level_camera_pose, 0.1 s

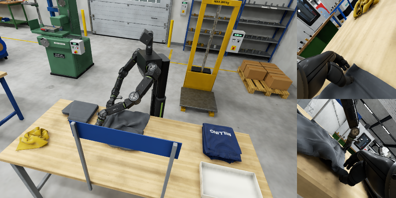R -312 1130 1341, -11 85 -51, -17 -53 -83, 25, tips 13 20 104, 17 58 105, 4 58 105, -11 59 102, -23 60 92. L -381 1132 1012, 0 100 0, 60 0 80, 26, tips 13 -20 104, 18 -59 105, 3 -58 105, -11 -59 102, -23 -60 92. Base. Camera 1155, 4 58 81, 100 -7 0
R422782585489585449483447417025t500500500i500500500m500500500r500500500l500500500 L405783503500600500560500580026t500500500i500500500m500500500r500500500l500500500 B500500500

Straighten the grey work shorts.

R423778588490588454481453414037t500493500i500507500m500507500r500507500l500508500 L404778501501600501560499580037t500507500i500493500m500493500r500493500l500493500
